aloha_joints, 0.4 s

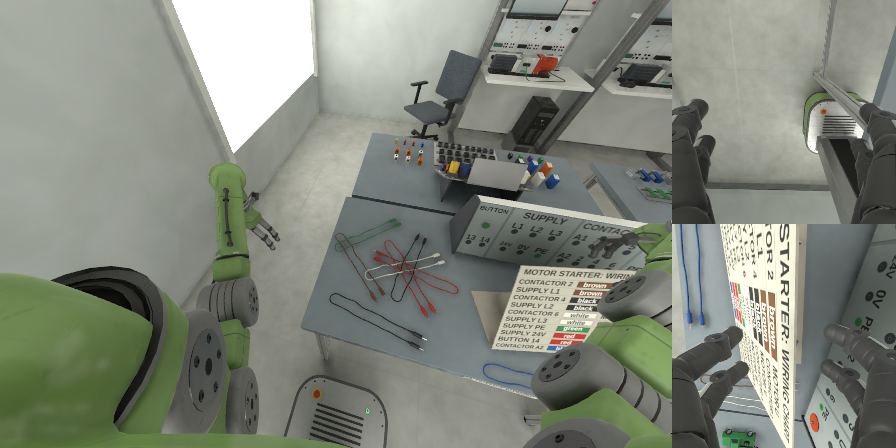R joints 40 59 27 23 127 139 74, 552 -596 1138, 0 0 -100, 98 21 0, 70, tips 18 -43 147, 18 43 147, -18 43 147, -18 -42 147. L joints 27 -9 78 43 60 -148 122, 474 398 1035, 0 0 -100, -1 -100 0, 126, tips 18 74 147, 18 -74 147, -18 -74 147, -18 74 147. Torso joints 807. Base. Head 14 50. Camera 109 18 1650, 62 16 -77, 25 -97 0
[0.475, -0.150, 1.369, 0.749, 1.049, -2.583, 2.137, 1.00, 0.018, 0.074, 0.147, 0.018, -0.074, 0.147, -0.018, -0.074, 0.147, -0.018, 0.074, 0.147, 0.703, 1.023, 0.468, 0.405, 2.208, 2.431, 1.297, 0.55, 0.018, -0.043, 0.147, 0.018, 0.043, 0.147, -0.018, 0.043, 0.147, -0.018, -0.042, 0.147, 0.807, 0.000, 0.000, 0.000, 0.252, 0.875]

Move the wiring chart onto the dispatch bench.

[0.476, -0.152, 1.369, 0.751, 1.049, -2.583, 2.135, 1.00, 0.018, 0.074, 0.147, 0.018, -0.074, 0.147, -0.018, -0.074, 0.147, -0.018, 0.074, 0.147, 0.701, 0.975, 0.407, 0.474, 2.262, 2.356, 1.352, 0.55, 0.018, -0.043, 0.147, 0.018, 0.043, 0.147, -0.018, 0.043, 0.147, -0.018, -0.043, 0.147, 0.808, 0.000, 0.000, 0.000, 0.252, 0.875]
